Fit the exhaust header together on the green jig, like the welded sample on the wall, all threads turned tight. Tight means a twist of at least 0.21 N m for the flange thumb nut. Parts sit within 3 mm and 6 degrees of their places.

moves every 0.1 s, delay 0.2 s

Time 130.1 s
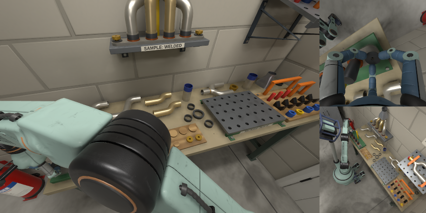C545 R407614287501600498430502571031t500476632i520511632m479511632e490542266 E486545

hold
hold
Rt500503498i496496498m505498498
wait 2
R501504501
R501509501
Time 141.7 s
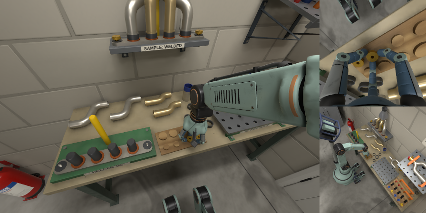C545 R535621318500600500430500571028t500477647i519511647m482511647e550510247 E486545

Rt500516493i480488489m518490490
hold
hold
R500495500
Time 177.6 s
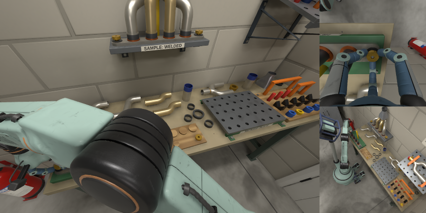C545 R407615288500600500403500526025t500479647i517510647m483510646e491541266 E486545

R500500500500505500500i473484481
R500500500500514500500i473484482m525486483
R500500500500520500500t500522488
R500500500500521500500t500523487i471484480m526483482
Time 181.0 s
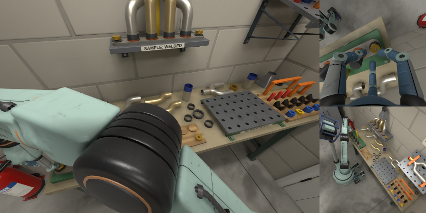C545 R413600287499600502424498565027t500477645i518510644m482510644e497535264 E486545

R548482503501500500500
R551492505500501500500
R552498506
R552502506
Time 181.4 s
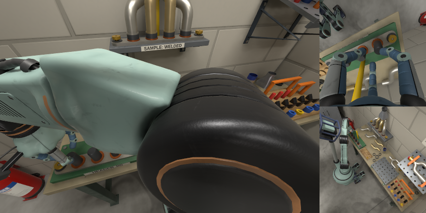C545 R433592289498600503424497565039t500472647i524514647m476514646e517522263 E486545

R552504507500501500500
R551506509
R551507510499501499500
R550507511
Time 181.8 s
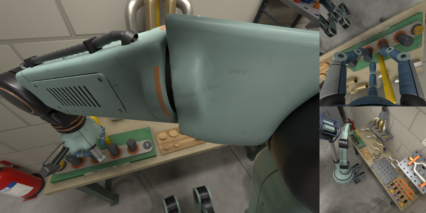C545 R456594292497600503425496566039t500472647i524514647m476514646e537514260 E486545

R550507513499501499500
R551507514500502499500
R550507515
R549506516500501499500
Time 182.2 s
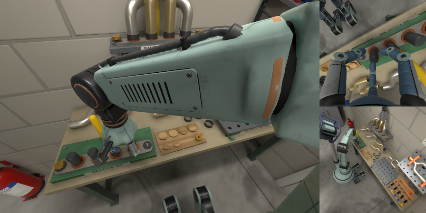C545 R478597297498600501426498567039t500472647i524514647m476514646e551511253 E486545

R548506517
R548506518500501499500
R549506518500501498500
R549506518500501498500
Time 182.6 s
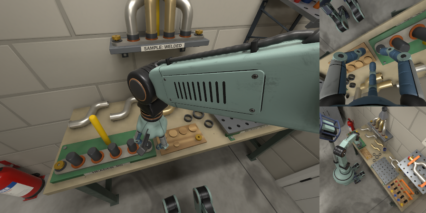C545 R500600304498600501427498568039t500472647i524514647m476514646e558510244 E486545

R549507519500501499500
R549508519500502499500
R550509518
R549510518
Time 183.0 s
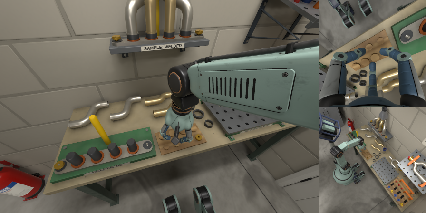C545 R521603312498600500428499570039t500472647i524514647m476514646e555509238 E486545

R548512517501501498500
R540516514
R530519511500501499500
R516518507
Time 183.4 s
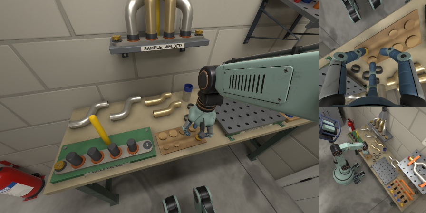C545 R541609319499600500429499571039t500472647i524514647m476514646e550509240 E486545

R505513503
R501507500
hold
hold
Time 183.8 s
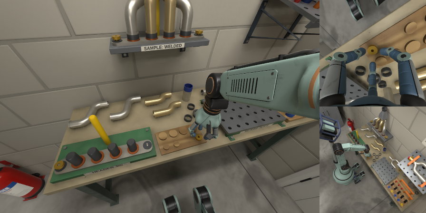C545 R546614320500600500430500571039t500472647i524514647m476514646e548510244 E486545

hold
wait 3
R499506500
R499513500
R500516500
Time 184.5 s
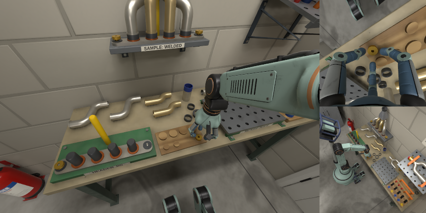C545 R546615320500600500430500571039t500472647i524514647m476514646e548510245 E486545

R500515499
R500508499
hold
R500500500
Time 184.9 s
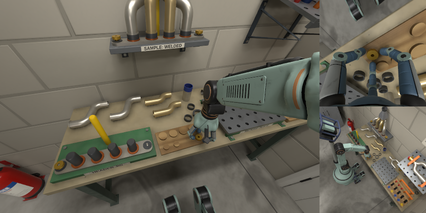C545 R546621320500600500430500571039t500472647i524514647m476514646e548510248 E486545

hold
Rt500506500i496497500m504498500
hold
Rt500506500i495497500m504498500
Rt500506500i495497500m504497500
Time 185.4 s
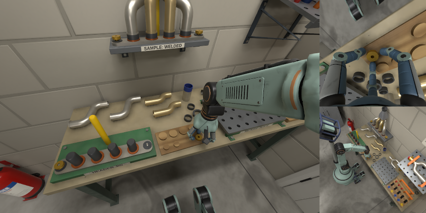C545 R545621320500600500430500571035t500475647i522513647m478513647e548510248 E486545

Rt500501500i495497500m504497500
Ri500500499m504497500
Rt500507497i493496496m506497497
Rt500516493i483490491m515492492
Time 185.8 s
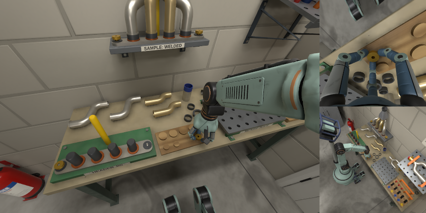C545 R546621320500600500430500571027t500479648i519511648m481510647e548510248 E486545

Rt500519491i479488489m518490489
Rt500517492
hold
hold
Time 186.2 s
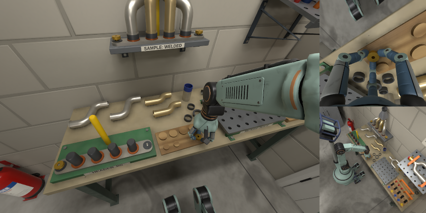C545 R546621320500600500430500571024t500481646i518511646m483510646e548510248 E486545

R500495500
R498488499
R490481498500497500500
R480477496500493500500
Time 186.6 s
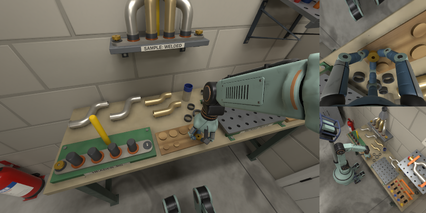C545 R545620320500600500430500571024t500481646i518511646m483510646e548510246 E486545

R466481493500489500500t500518491i478487487m519488488
R453487490500486500500t500520490i476485485m521486486
R448490489500485500500t500522488i473484483m524485484
R446490489500484501500
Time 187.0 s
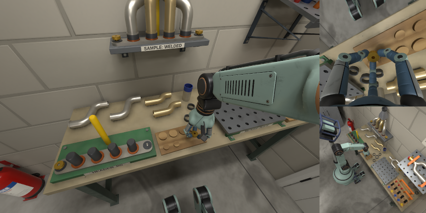C545 R534611318500600500422500562023t500481646i518510646m484510646e552510242 E486545

R447492489500484501500m523485485
R448494489499485501500
R447495489499485501500
R447496489500484501500
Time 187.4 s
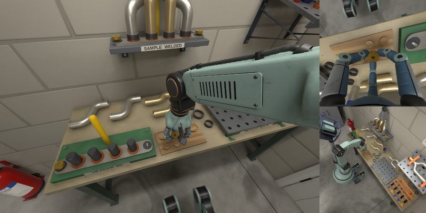C545 R511607313501600501409500542023t500481646i518510646m484510646e554510247 E486545

R456501491500486501500
R466507493500490501500
R481510496500495500500
R493510499
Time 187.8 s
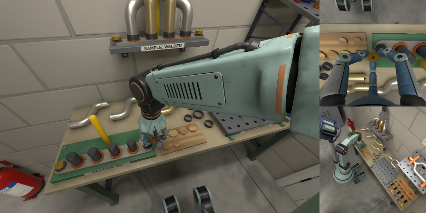C545 R491607309501600501402500521023t500481646i518510646m484510646e549512254 E486545

R500507500499499501500t500519491i476486486m520486488
Rt500515493i480489490m516489491
R500500500
hold
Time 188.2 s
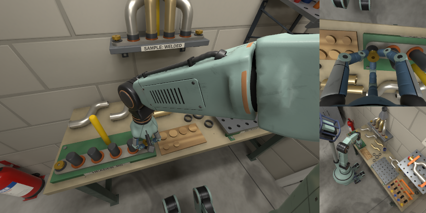C545 R487610308500600500402500518023t500481646i518510646m483510646e547512256 E486545

Ri480488489
hold
hold
R501504502499500501500
R501508503498500501500
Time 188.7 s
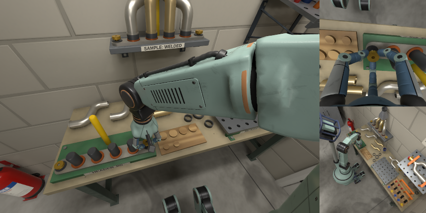C545 R487610308500600500402500518024t500481646i518510647m483510646e547512256 E486545

R501510503
R500510501
hold
hold
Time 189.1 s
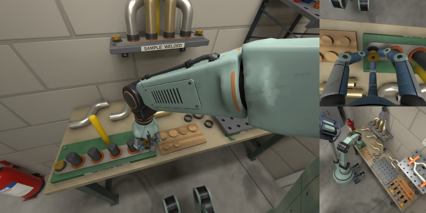C545 R488614309499600498402500518024t500481646i518510647m483510646e546513258 E486545

Rt500513495i484491492m513491493
Rt500504499i494497498m505497498
Rt500499500i501500500m499500500
R500502500t500497500i503502500m497502500
Rt500495500i504502500m496502500
Rt500491499i506504499m492504500
Rt500493500m494503501
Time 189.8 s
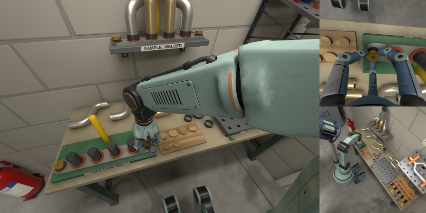C545 R488614309499600498402499518029t500478647i521512647m481511646e546513258 E486545

Rt500496500i502502500
hold
hold
R501499494
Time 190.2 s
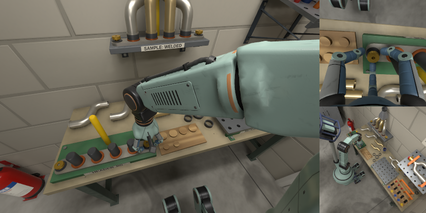C545 R488615309499600498402499518042t500471647i525515647m475514647e546513258 E486545

R503498489
R506499490
R509500494
R509500495499500500500m504497499
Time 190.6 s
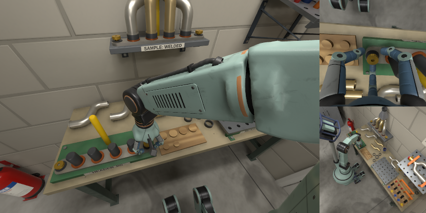C545 R489614306499600499402499518045t500471647i525515647m472517648e548512256 E486545

R508501494m506494498
R507501492m508492497
R505501491m511491497
R501501490m515492496
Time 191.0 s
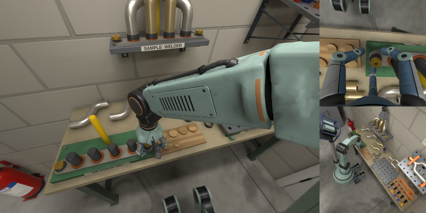C545 R492614304499600498402499518050t500471647i525515647m465518648e550511253 E486545

R498501490m518493496
R495500491m518496496
R492500492m518500496
R490501495m514506497
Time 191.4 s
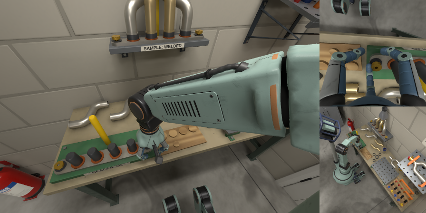C545 R492614300499600498402500519043t500471647i525515647m470503645e551511252 E486545

R489501499m509511500
R490501502m501512503
R491501505m496514505
R493502507m492515506
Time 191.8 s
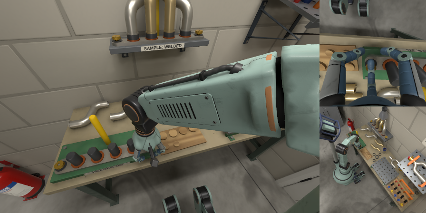C545 R488614299499600498402499518032t500471647i525515647m488505640e550511254 E486545

R496502509m488514506
R499502510m486513506
R502502509m485509505
R505501507m489504503
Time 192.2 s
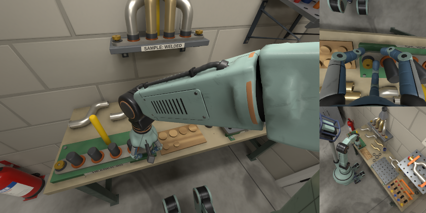C545 R487614303499600498402499518041t500471647i525515647m483521646e548512256 E486545

R506500506m494495500
R507500503m499490499
R508500501m504494498
R509500498m505492498
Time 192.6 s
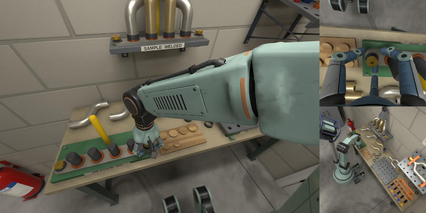C545 R489614305499600498402499518047t500471647i525515647m471523648e548512255 E486545

R508500495m506491498
R506500492m508489497
R504500490m511487497
R502501489m515488496
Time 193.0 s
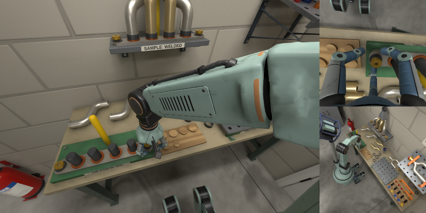C545 R492614304499600498402499518050t500471647i525515647m465520648e550511253 E486545

R499501489m519490495
R495500491m519496495
R492500493m517502496
R490500495m513507498
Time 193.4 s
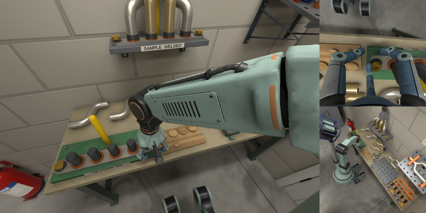C545 R492615300499600498402500518041t500471647i525515647m473502645e551511252 E486545

R489500499m506511501
R490501502m499511503
R491502504m494512505
R493502507m490512506
